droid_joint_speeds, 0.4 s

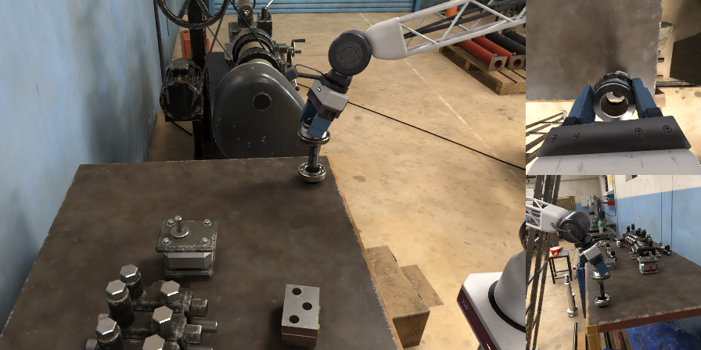R joints 15 -12 14 110 13 46 150, 665 -147 1229, 41 5 -91, 13 -99 0, 57. Camera 863 794 1737, -7 -82 -57, -100 8 1

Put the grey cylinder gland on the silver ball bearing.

[0.02, -0.01, 0.01, 0.02, 0.01, -0.01, -0.02, 0.60]
